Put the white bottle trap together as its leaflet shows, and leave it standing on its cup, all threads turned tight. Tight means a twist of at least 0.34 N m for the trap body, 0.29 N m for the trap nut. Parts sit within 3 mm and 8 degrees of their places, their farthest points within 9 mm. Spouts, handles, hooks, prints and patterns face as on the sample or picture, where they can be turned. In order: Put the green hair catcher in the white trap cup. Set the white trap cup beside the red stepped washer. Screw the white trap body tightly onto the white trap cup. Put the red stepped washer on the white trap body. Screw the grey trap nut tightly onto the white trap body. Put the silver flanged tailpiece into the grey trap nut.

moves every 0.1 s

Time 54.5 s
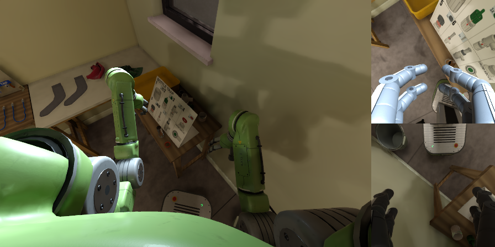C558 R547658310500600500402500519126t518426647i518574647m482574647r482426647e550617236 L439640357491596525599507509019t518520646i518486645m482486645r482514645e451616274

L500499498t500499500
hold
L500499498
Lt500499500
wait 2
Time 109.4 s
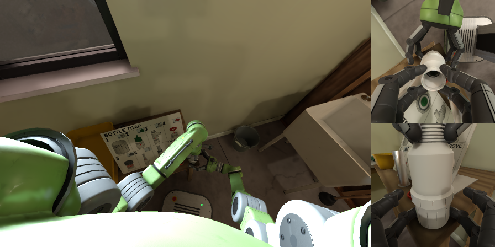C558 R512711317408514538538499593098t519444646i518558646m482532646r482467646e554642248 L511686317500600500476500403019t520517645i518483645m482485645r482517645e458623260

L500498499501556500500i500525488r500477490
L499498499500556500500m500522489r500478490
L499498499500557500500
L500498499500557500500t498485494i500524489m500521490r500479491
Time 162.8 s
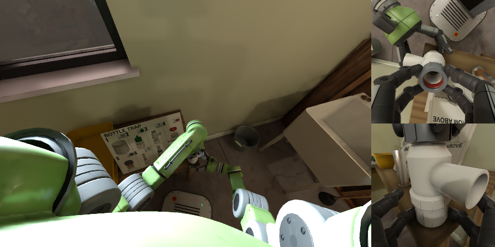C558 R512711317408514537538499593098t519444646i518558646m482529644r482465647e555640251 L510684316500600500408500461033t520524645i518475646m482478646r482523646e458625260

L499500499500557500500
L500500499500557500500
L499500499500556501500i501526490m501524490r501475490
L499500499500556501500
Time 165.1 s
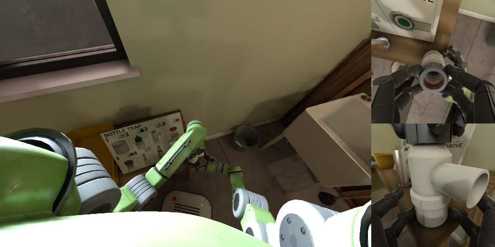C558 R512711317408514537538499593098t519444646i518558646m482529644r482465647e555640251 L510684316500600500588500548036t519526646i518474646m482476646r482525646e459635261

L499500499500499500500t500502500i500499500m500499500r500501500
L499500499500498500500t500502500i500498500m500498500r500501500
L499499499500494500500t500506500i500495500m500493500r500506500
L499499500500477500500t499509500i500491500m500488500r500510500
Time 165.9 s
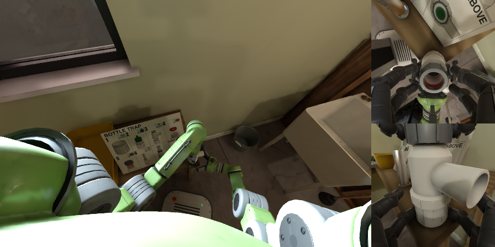C558 R512711317408514537538499593098t519444646i518558646m482529644r482465647e555640251 L510684316500600500526500597055t518536646i518465646m482465646r482536646e458632260

L499500499500446499500
L499499499500446500500
L499500499500447500500
L500500499500447500500
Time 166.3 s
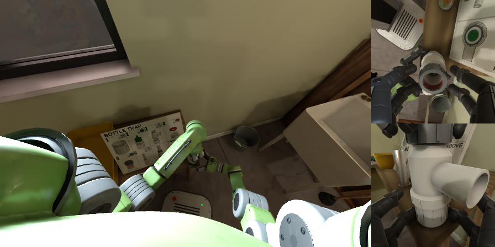C558 R512711317408514537538499593098t519444646i518558646m482529644r482465647e555640251 L510684316500600500451500587054t518535647i518465646m482465647r482535646e458629260

L500500499500446500500
L500499499500446500500
L499499499500446500500
L499500499500447500500e499497499
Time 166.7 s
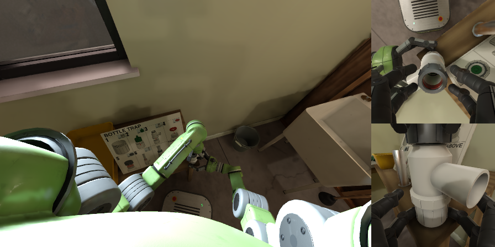C558 R512711317408514537538499593098t519444646i518558646m482529644r482465647e555640251 L510684316500600500404500527054t518535647i518465646m482465647r482535646e458626260

L500500499500447499500
L500499500501446499500
L500499499500446500500
L500500499500447500500
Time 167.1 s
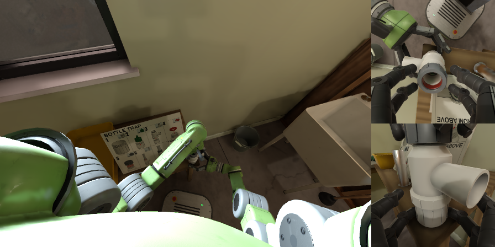C558 R512711317408514537538499593098t519444646i518558646m482529644r482465647e555640251 L510684316500600500412500452054t518535647i518465646m482465647r482535646e458623260

L500500499500447500500
L499500499500446500500
L499500499500446500500
L500499499500446499500
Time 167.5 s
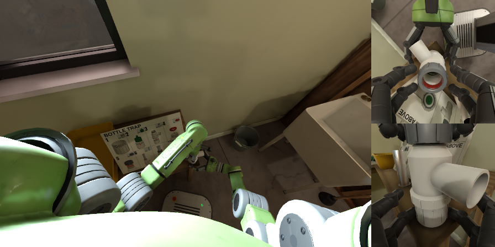C558 R512711317408514537538499593098t519444646i518558646m482529644r482465647e555640251 L510684316500600500471500404054t518535647i518465646m482465647r482535646e458620260

L499499499500450500500
L499499499501468500500
L500500499501488500500
hold
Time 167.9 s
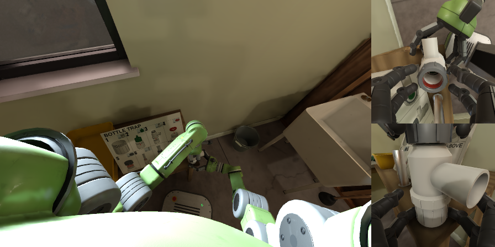C558 R512711317408514537538499593098t519444646i518558646m482529644r482465647e555640251 L510684316500600501510501400054t518535647i518465646m482465647r482535646e458618260

hold
L499499499t500497500i500502501m500503500r500498501
L499498499499501500500t500491500i500508501m500509500r500492501
Lt500487499i500512500m500513499r500488500
L500499499500502500500t500495500i500508500m500507500r500491500
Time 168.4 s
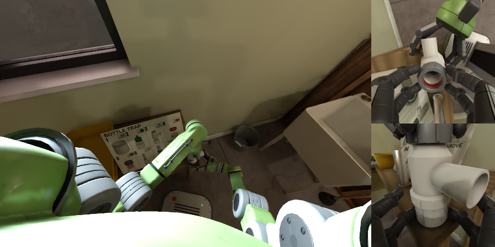C558 R512711317408514537538499593098t519444646i518558646m482529644r482465647e555640251 L510684316500600500509500400038t518526647i518472647m482474647r482527647e458618260

L499500499500505500500t500491497i500514496m500514496r500486496
L499500499500510500500t500478491i500531487m500530487r500471488
L499500499500526500500t500474489i500536483m500535483r500466484e499507499
Re500498502 L500499499500542499500m500532485r500469486
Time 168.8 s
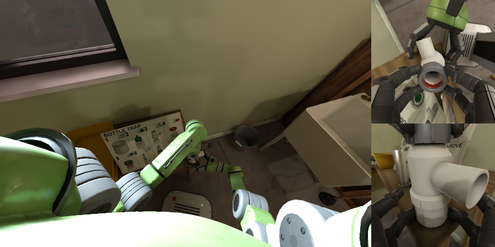C558 R512711317408514537538499593098t519444646i518558646m482529644r482465647e555639251 L510684316500600500482500402033t519524646i518474646m482478645r482522645e458618260

L500499499500550499500
L500499499501551500500t499473488i500539480m500536482r500466483
L500499499501551500500t499470486i500543477m500540479r500462480
L500499498500551500500t499467483i500547473m500543475r500458476
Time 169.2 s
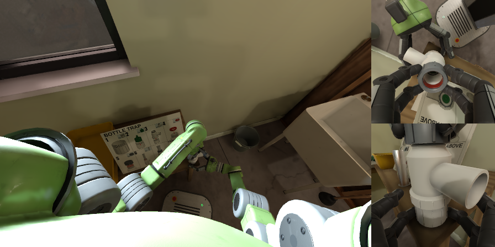C558 R512711317408514537538499593098t519444646i518558646m482529644r482465647e555639251 L510684316500600500420500440033t519523645i518475646m482478645r482522645e457622260

L499499499500551500500
L499499499500552500500
Re500499501 L500498499500552500500e500510500
L500498498500552500500
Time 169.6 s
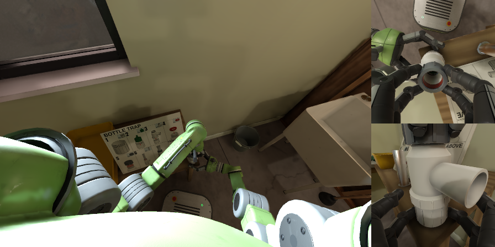C558 R512711317408514537538499593098t519444646i518558646m482529644r482465647e555639251 L510684316500600500400500501033t520523645i518474646m482478645r482522645e458625260

L499499498500551500500
L499499498500551500500
L499498498500552500500
L500499499500552500500
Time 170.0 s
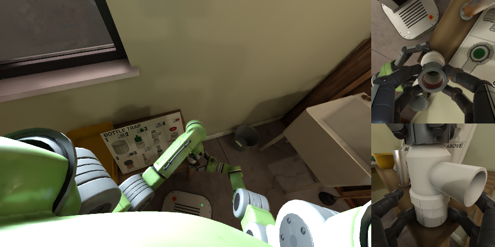C558 R512711316408514537538499593098t519444646i518558646m482529644r482465647e555639251 L510684316500600500434500575032t520523645i518475646m482478645r482522645e457628260

L500499499500551500500
L499498499500551500500
L499498499500547500500
L499498499500542500500
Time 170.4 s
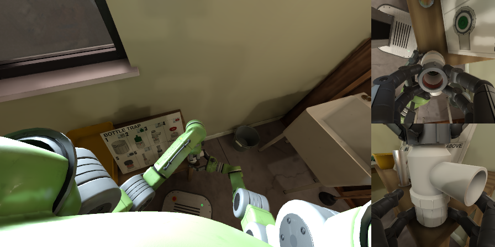C558 R512710317408514538538499593098t519444646i518558646m482529644r482465647e555639251 L510684316501600500498500600032t520523645i518475646m482478645r482522645e458630260

L499499498500536500500
L499499498500530500500
L499498499500525501500
L499498499500522501500
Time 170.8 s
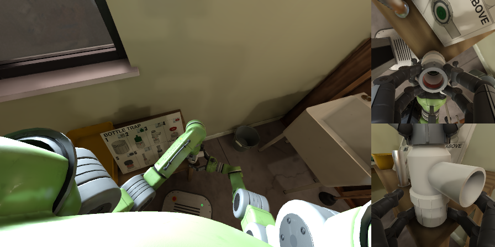C558 R512710317409514538539499592098t519444646i518558646m482528643r482464648e555639251 L510684316500600500537500593032t521523645i518475646m482479645r482522645e458631260

L499499499500519500500t497468484i501547473m501541476r501459477
L499499499500515500500i501547473m501540476r501459477
L499499499500510500500i501547473m501540477r501460477
Li501546473m501540477r501460477
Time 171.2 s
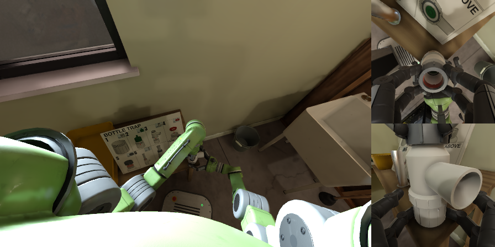C558 R512711317409514539540500592098t519444646i518558646m482526642r482463648e555639251 L510684316501600500551500586032t521523645i518475646m482480645r482521645e458632260

Li502546473m502540477r502460477
Li502546473m502540477r502460477
Lt497475489i501537482m501532484r501468485
L500498499500502501500t499491497i501514496m501512496r501488496
Lt500501500i500500501m500499500r500500501
Lt500501500i500499500m500499500r500501500
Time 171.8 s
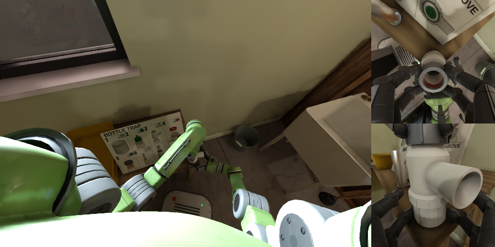C558 R512710317409514539540500592098t519444646i518558646m482526642r482463648e555639251 L510684316500600499551500586034t521524645i518474646m482479645r482522645e458632260

L499498499501501500500t499502500i500499500m500498500r500501500
Lt499502500i500499499m500499500r500501499
L499497499500500500500t499505500i500495500m500493500r500505500
L500492499t498507500i500494500m500490500r500508500
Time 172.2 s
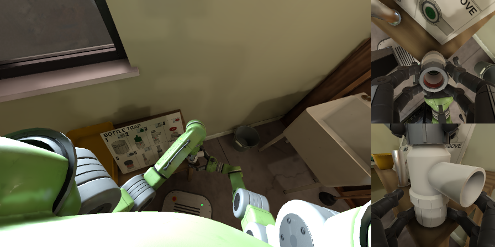C558 R512711317409514538538499592098t519444646i518558646m482528643r482464648e555639251 L510683316500600500552500586041t521528646i518471646m482475646r482527646e458632260

L499486499t498508501i500496501m500489501r500508501
L496477495503501503500t498503501i500499500m500495501
L493472489506502506500r500502501
L488474480512504511500m500501500r500499500
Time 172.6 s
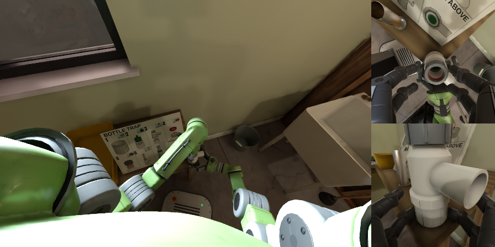C558 R512711316408514537538500593098t519444646i518558646m482528644r482465648e555639251 L509676315498600503552499585051t519534647i518467647m482466647r482534647e457629259

L482483473516506516500t500499500r500499500
L479494470517506519500
L478503472517506520500
L479512475518506520500
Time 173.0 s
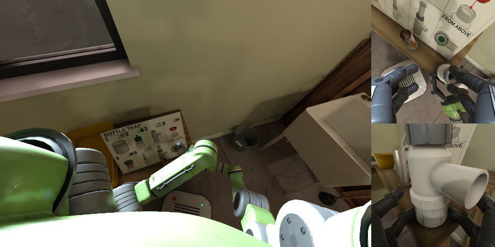C558 R512711317408514537538499593098t519444646i518558646m482528644r482465647e555639252 L500671304474592529561493579050t519533647i518468646m482467647r482533647e448628253

L480518479518507519500
L480524483517507519500
L481529486517507519500
L482533489518507519500
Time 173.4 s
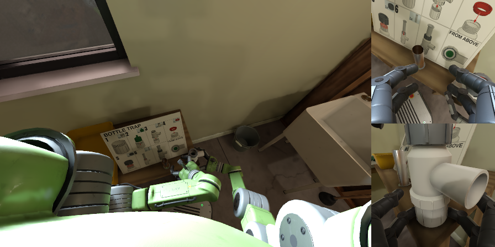C558 R512711317408514537538499593098t519444646i518558646m482528644r482465647e555639252 L491680298455571555571491570050t519533647i518468646m482467647r482533647e443629254

L482536491518507519500
L481538493517507518500
L480540494517508518500
L479539496517508517500
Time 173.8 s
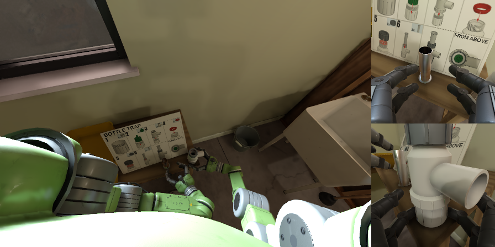C558 R512711317408514537538499593098t519444646i518558646m482528644r482465647e555639252 L483695295447539575580495560050t519533647i518468646m482467647r482533647e449634256

L479536498516508515500
L483527499511506511500
L488517499506504507500
L493508499502502503500
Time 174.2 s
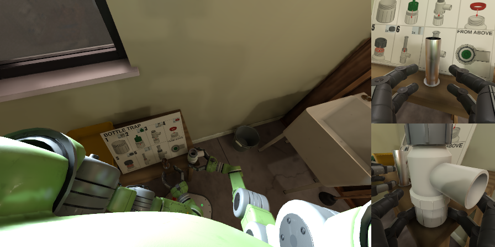C558 R512711317408514537538499593098t519444646i518558646m482528644r482465647e555639252 L477705295449516585586499552050t519533647i518468646m482467647r482533647e458639254

L497502500500501501500
L499500500
L500500499500500500500
L500500499
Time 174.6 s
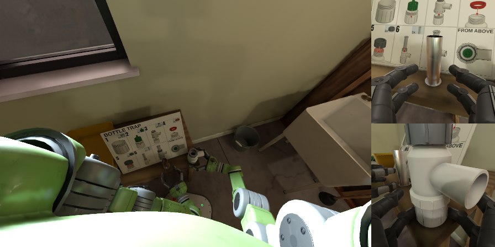C558 R512711317408514537538499593098t519444646i518558646m482528644r482465647e555639252 L476706295450514586586500550050t519533647i518468646m482467647r482533647e458639254

hold
Re503493508 L499500500e505494499
L498501503e504495499
Re501496504 L496503506e499500501
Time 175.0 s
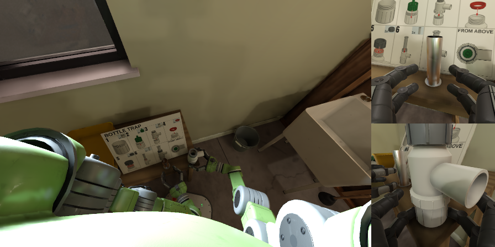C558 R512712317408514537538499593098t519444646i518558646m482528644r482465647e556638254 L476708296450514586586500550050t519533647i518468646m482467647r482533647e460640254

L493505511
L491505515500499500500
L490505516
L491505514
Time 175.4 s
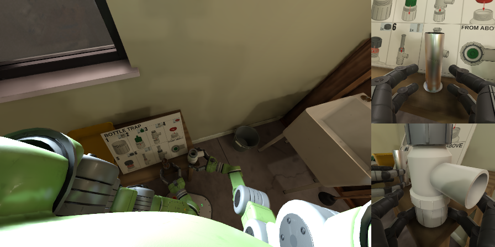C558 R512712317408514537538499593098t519444646i518558646m482529644r482465647e556638254 L472710302449514585586500551050t519533647i518468646m482467647r482533647e457641255

L492504511
L495502508
L497501504
L499500501
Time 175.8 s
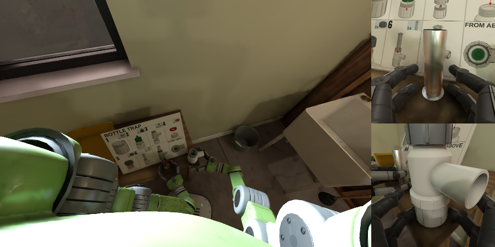C558 R512712317408514537538499593098t519444646i518558646m482529644r482465647e556638254 L470711306449514585586500551050t519533647i518468646m482467647r482533647e455641255

hold
hold
Lt500495500i500505500m500505500r500495500
hold
Lt500495500i500505500m500505500r500495500
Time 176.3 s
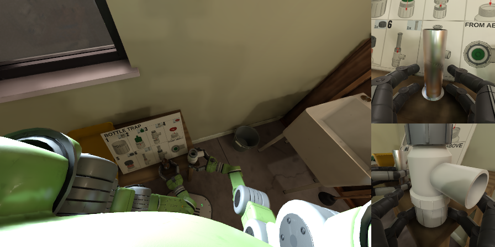C558 R512712317408514537538499593098t519444646i518558646m482529644r482465647e556638254 L470711306449514585586500551045t519531647i518470646m482469647r482531647e455641255

Lt500495500i500505500m500505500r500495500
Lt500495500i500505500m500505500r500495500
Lt500495500i500505500m500505500r500495500
Lt500495500i500505500m500505500r500495500
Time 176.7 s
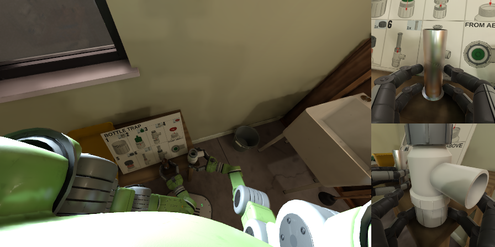C558 R512712317408514537538499593098t519444646i518558646m482529644r482465647e556638254 L470711306449514585586500551032t519524647i518476646m482475647r482525647e455641255

Lt500495500i500505500m500505500r500495500
Lt500500499i500500501m500505500r500495500
Lt500496498i500506498m500505498r500495498
Lt500487496i500518494m500517494r500484494
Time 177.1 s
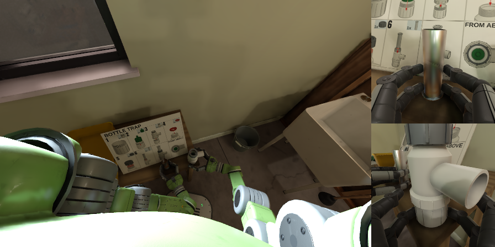C558 R512712317408514537538499593098t519444646i518558646m482529644r482465647e556638254 L470711306449514585586500551029t519522646i518477647m482478647r482522647e455641255

Lt500480493i500528488m500527489r500474489
L500496499t500479491i500530486m500529487r500471487
L500490499
L501482500502500495500t500480492
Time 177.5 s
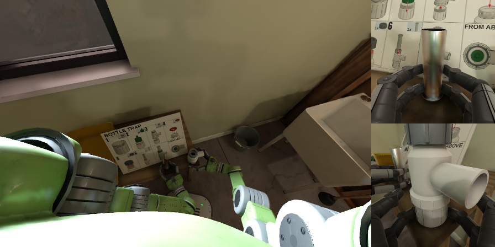C558 R512712317408514537538499593098t519444646i518558646m482529644r482465647e556638254 L470710305449514585586500551025t519520646i518479646m482479646r482520646e453641255

L505473502505501486500
L509469503509502475500
L512469504513502465500
L514471504516502459500
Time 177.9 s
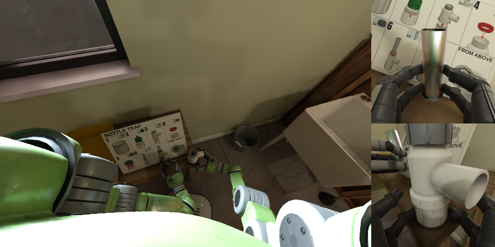C558 R512712317408514537538499593098t519444646i518558646m482529644r482465647e556638254 L474698307457521588581466548025t519520646i518479646m482479646r482520646e441636256

L515471504517502457500
L515472504516502456500
L516472504516502457500
L517472505516502457500
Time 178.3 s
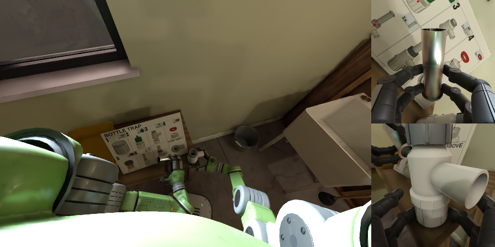C558 R512712317408514537538499593098t519444646i518558646m482529644r482465647e556638254 L481686309473522594543415532025t519520646i518479646m482479646r482520646e432633258

L518472505515503457500
L519471504514503456500
L520470504514503456500
L521470505514503456500
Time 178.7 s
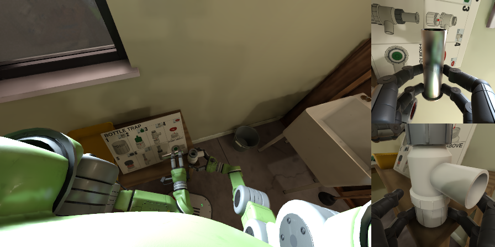C558 R512712317408514537538499593098t519444646i518558646m482529644r482465647e556638254 L490674311489514598482402512025t519520646i518479646m482479646r482520646e428631259

L521470505514503456500
L522471504513503455500
L522473504512503455500
L523477504512502454500
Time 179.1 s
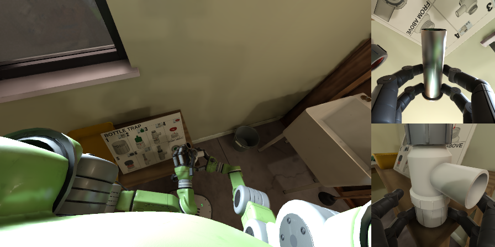C558 R512712317408514537538499593098t519444646i518558646m482529644r482465647e556638254 L499661314498500600426432498025t519520646i518479646m482479646r482520646e429633258

L523483503511502454500
L523493502509503457500
L521503501507504462500
L515511500505503473500
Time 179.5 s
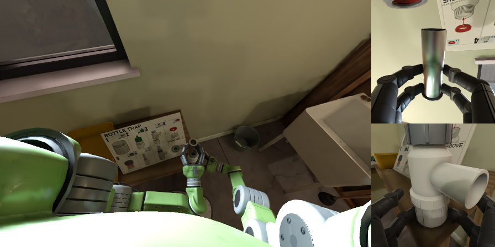C558 R512712317408514537538499593098t519444646i518558646m482529644r482465647e556638254 L508657315497488599401488496025t519520646i518479646m482479646r482520646e438638256

L507514499502501487500
L501511499
L499506499
L499502499
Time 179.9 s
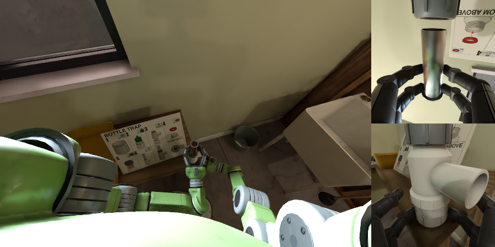C558 R512712317408514537538499593098t519444646i518558646m482529644r482465647e556638254 L510662315497486599400500496025t519520646i518479646m482479646r482520646e442640256

hold
hold
L500501500501500500500
L500503500503500500500
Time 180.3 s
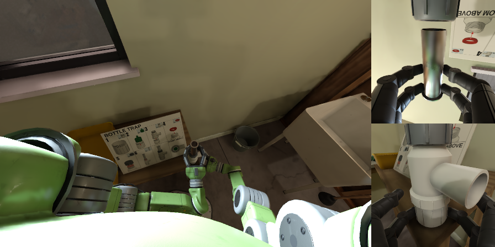C558 R512712317408514537538499593098t519444646i518558646m482529644r482465647e556638254 L510662315497485599400500497025t519520646i518479646m482479646r482520646e442640256

L500505500504500500500
L500505499503500500500
L499505499
L499505499
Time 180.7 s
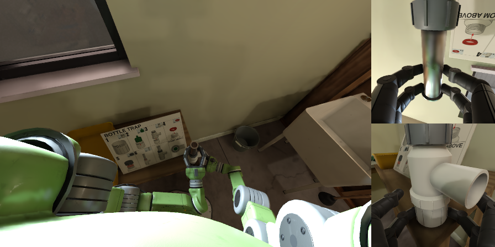C558 R512712317408514537538499593098t519444646i518558646m482529644r482465647e556638254 L510665315497482598400500497025t519520646i518479646m482479646r482520646e444641256

L499505499
L500503499
hold
hold
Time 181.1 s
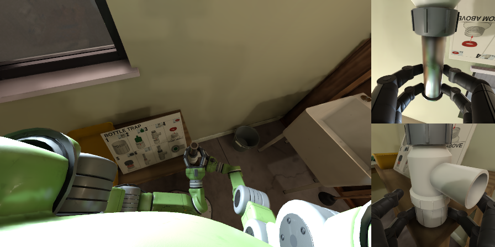C558 R512712317408514537538499593098t519444646i518558646m482529644r482465647e556638254 L510666315497482598400500497025t519520646i518479646m482479646r482520646e445641256

hold
L499504499t500479491i500532484m500532485r500470486
L499508499t500477490i500534482m500534483r500468484
L500512500i500535482r500467484
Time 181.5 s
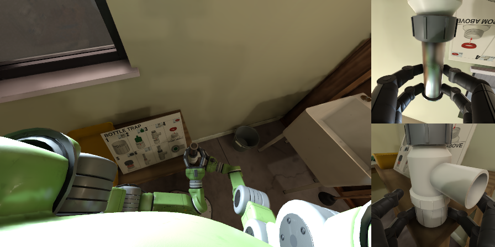C558 R512712317408514537538499593098t519444646i518558646m482529644r482465647e556638254 L510668315497482598400500497025t519520646i518479646m482479646r482520646e445641256

L500514500500500500500
L499515499
L499515499
L500516499
